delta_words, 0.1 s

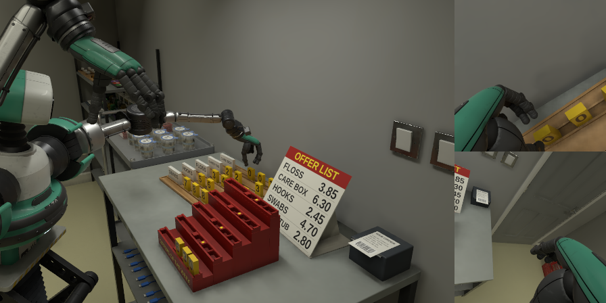R -174 161 621, 0 100 0, 99 0 -11, 96, tips 15 -12 123, 21 106 124, 4 106 125, -13 107 122, -28 104 102. L 91 571 1457, 0 100 0, -83 0 -56, 33, tips 15 -23 125, 24 -71 126, 6 -70 125, -10 -40 66, -22 -40 59. Base. Camera 660, 0 34 94, 100 1 0

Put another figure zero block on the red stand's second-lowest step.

R right 0 L right 1 near 1 tipaway 0 close 2t500498500i500502500m500501500r500500500l500500500 B500500500
